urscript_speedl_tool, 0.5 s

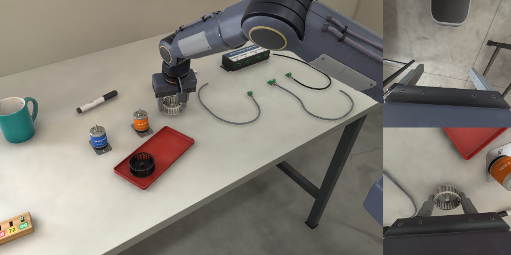R -50 567 774, -10 95 29, -95 -1 -30, 59. L 288 272 46, 0 100 0, 67 0 -74, 110. Camera 1389, 1 65 76, 100 -1 0

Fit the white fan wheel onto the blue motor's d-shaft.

speedl(in_tool([-0.033, 0.055, -0.179, -0.20, 0.00, -0.63]), a=5) # right
rq_move(156) # right
speedl(in_tool([0.001, 0.000, -0.001, 0.00, 0.00, 0.00]), a=5) # left
rq_move(0) # left
